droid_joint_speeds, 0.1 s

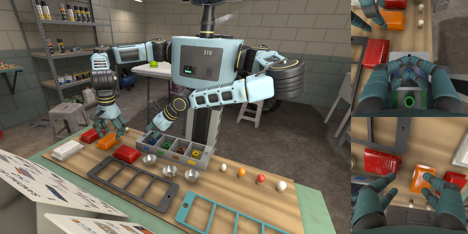R joints 81 52 -89 101 -97 85 -54, 481 -224 86, 0 0 -100, 23 -97 0, 53, tips 19 -35 131, 19 34 131, -19 34 131, -19 -34 131. L joints 90 23 -111 108 -96 32 -91, 389 -99 74, 3 -61 -79, -100 -5 0, 0, tips 19 8 130, 19 -7 129, -19 -7 130, -19 7 130. Torso joints 728. Base. Camera 878 236 464, -81 -37 -47, -43 90 4

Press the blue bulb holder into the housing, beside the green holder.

[0.00, 0.00, 0.00, 0.00, 0.00, 0.00, 0.00, 0.53, 0.000, 0.000, 0.000, 0.000, 0.000, 0.000, 0.000, 0.000, 0.000, 0.000, 0.000, 0.000, -0.05, -0.02, -0.03, -0.04, -0.06, -0.04, 0.01, 1.00, 0.000, 0.031, 0.018, 0.000, -0.050, 0.032, 0.000, -0.061, 0.029, 0.000, 0.056, 0.029, 0.000, 0.000, 0.000, 0.00]
